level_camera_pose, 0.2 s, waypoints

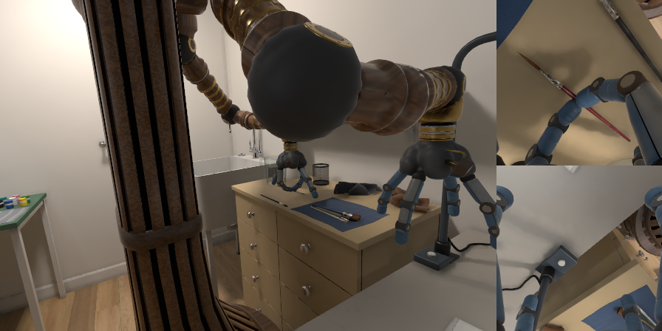R 381 247 515, 0 100 0, -50 0 87, 195, tips 0 -110 179, 109 0 179, 0 109 179, -110 0 179. L 169 319 1048, 0 100 0, -88 -1 -48, 0, tips 0 9 162, 140 0 161, 0 -10 162, -139 0 163. Base. Camera 494, -1 18 98, 100 7 0
R595562379500600500450500587195t500500500i500500500m500500500r500500500 L542580512500600500412499452000t500500500i500500500m500500500r500500500 B500500500

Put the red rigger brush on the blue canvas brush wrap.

L544578509t500498498m500504497
